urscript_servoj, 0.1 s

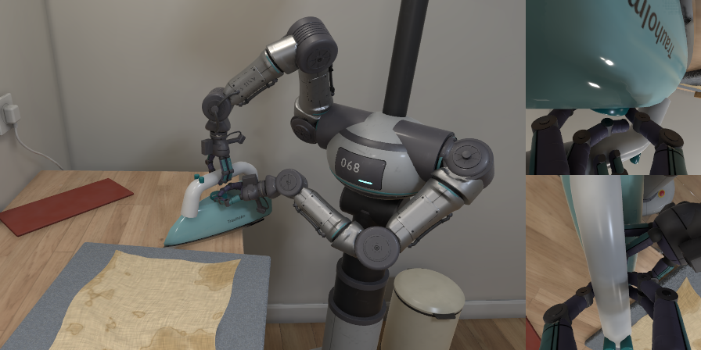R joints 153 -18 -35 123 -141 50 41, 262 -265 966, 0 0 -100, 10 100 0, 22, tips 0 -18 96, 8 14 96, -8 15 96. L joints 41 -16 106 93 3 51 133, 264 -259 925, 45 -84 -31, 84 51 -16, 16, tips 0 16 95, 8 -31 97, -8 9 86. Torso joints 285. Camera 870 363 1386, -70 -57 -42, -65 76 5
servoj([2.6734, -0.3107, -0.6109, 2.1538, -2.4611, 0.8690, 0.7128]) # right
rq_move(189) # right
set_thumb([0.000, -0.018, 0.096]) # right
set_index([0.008, 0.014, 0.096]) # right
set_middle([-0.008, 0.015, 0.096]) # right
servoj([0.7127, -0.2789, 1.8468, 1.6312, 0.0568, 0.8914, 2.3290]) # left
rq_move(206) # left
set_thumb([0.000, 0.016, 0.095]) # left
set_index([0.008, -0.031, 0.097]) # left
set_middle([-0.008, 0.009, 0.086]) # left
set_torso([0.285])

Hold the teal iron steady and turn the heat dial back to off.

servoj([2.6751, -0.3160, -0.6100, 2.1479, -2.4606, 0.8769, 0.7192]) # right
rq_move(234) # right
set_thumb([0.000, 0.015, 0.074]) # right
set_index([0.008, -0.009, 0.084]) # right
set_middle([-0.008, -0.009, 0.084]) # right
servoj([0.7085, -0.2806, 1.8450, 1.6284, 0.0527, 0.8911, 2.3316]) # left
rq_move(168) # left
set_thumb([0.000, 0.023, 0.095]) # left
set_index([0.008, -0.037, 0.097]) # left
set_middle([-0.008, -0.004, 0.091]) # left
